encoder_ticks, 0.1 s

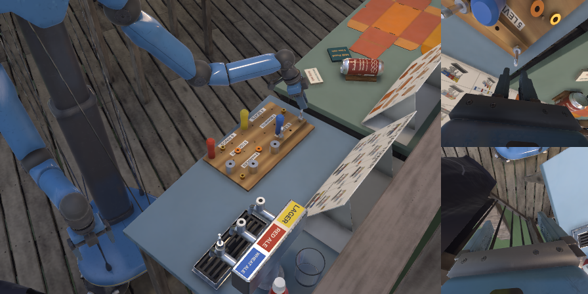R joints -7 9 104 0 -113 7, 478 -165 150, 0 0 -100, 0 100 0, 94. L joints 67 29 68 9 -75 -22, 347 769 139, 28 29 -91, -72 70 0, 23. Torso joints 833. Base. Camera 1244 -154 1341, -56 33 -76, 54 84 -4
1965,2151,3229,2048,764,2131,94,2816,2382,2825,2151,1190,1796,23,833,0,0,2048

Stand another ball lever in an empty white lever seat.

1965,2152,3229,2048,763,2131,94,2815,2382,2811,2151,1204,1795,23,833,0,0,2048
